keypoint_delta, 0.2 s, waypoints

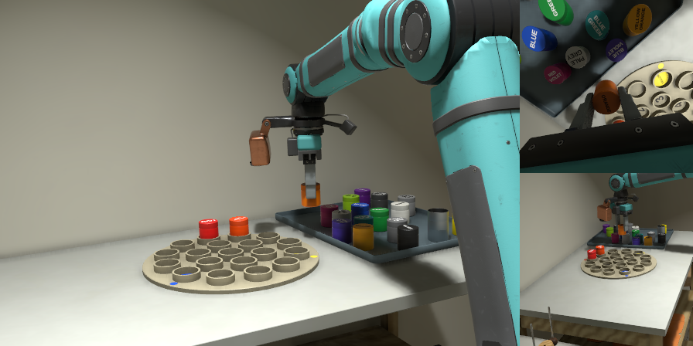R 96 252 1223, 0 100 0, -6 0 -100, 40. Camera 362, -1 17 99, 100 5 0

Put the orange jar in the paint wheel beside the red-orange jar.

R438504488499501494500501506
